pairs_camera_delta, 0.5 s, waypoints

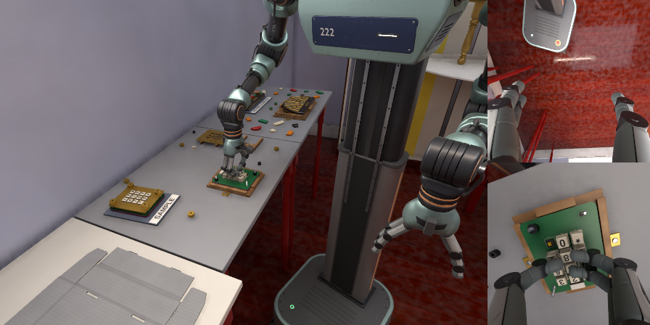R -26 36 1048, 6 85 53, -62 45 -65, 7, tips 0 -16 130, 12 10 132, -12 7 130. L 357 197 604, 6 85 53, 85 23 -47, 126, tips 0 75 145, 12 -74 147, -12 -74 147. Base. Camera 621, -6 -85 -53

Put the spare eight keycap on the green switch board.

R: position x=+0 y=+0 z=+0 grip=+16 thumb thumb_x=+0 thumb_y=-9 thumb_z=+0 index index_x=+0 index_y=+12 index_z=+0 middle middle_x=+0 middle_y=+12 middle_z=+0 | L: position x=+0 y=+0 z=+0 | base forward=+0 left=+0 turn_left=+0.0
